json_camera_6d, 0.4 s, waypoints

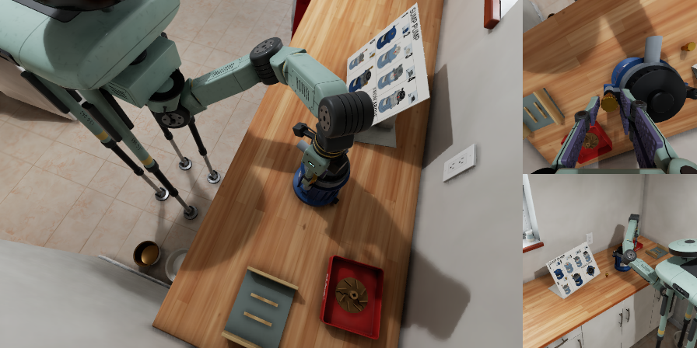R 130 2 636, -3 41 91, 72 -62 30, 33. Base. Camera 798, 2 -41 -91
{"arm": {"position": [0.130, 0.002, 0.636], "rotation": [-0.689, -0.669, 0.279, 0.724, -0.622, 0.298], "gripper": 0.033}, "base": [0.000, 0.000, 0.000]}

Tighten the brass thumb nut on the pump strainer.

{"arm": {"position": [0.131, 0.002, 0.636], "rotation": [-1.000, 0.013, -0.027, -0.022, -0.911, 0.412], "gripper": 0.033}, "base": [0.000, 0.000, 0.000]}
